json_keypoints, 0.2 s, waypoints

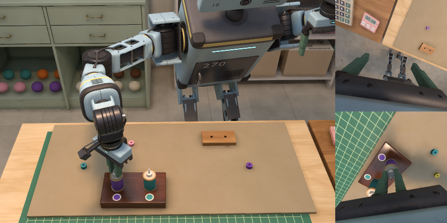R 584 -495 120, -1 -1 -100, -77 -64 1, 17. L 422 181 360, 0 0 -100, 0 -100 0, 110. Base. Camera 1319 -475 996, -73 14 -67, 19 98 0
{"right": {"points": [585.2, -494.1, 240.3, 598.5, -483.0, 120.1, 570.5, -506.5, 120.4]}, "left": {"points": [422.5, 180.8, 480.4, 422.4, 115.8, 360.4, 422.2, 245.8, 360.4]}, "base": [0.0, 0.0, 0.000]}

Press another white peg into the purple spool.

{"right": {"points": [585.4, -494.2, 231.3, 595.8, -485.3, 111.1, 573.2, -504.3, 111.4]}, "left": {"points": [422.5, 181.0, 480.2, 422.3, 116.0, 360.2, 422.2, 246.0, 360.2]}, "base": [0.0, -0.1, 0.000]}
